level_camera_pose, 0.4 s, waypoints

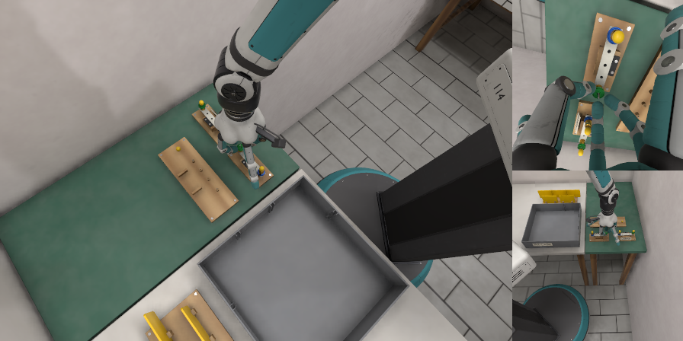R -14 616 313, 0 100 0, -100 0 -1, 20, tips 0 -18 146, 108 -35 133, 11 14 146, -10 14 146, -107 -35 134. Camera 1458, 4 93 37, 100 -4 0
R496654328500600500400500499020t500500500i500500500m500500500r500500500l500500500

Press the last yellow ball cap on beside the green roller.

R496653328500600500400500499022t500499500i505498496m501501500r499501500l494498495
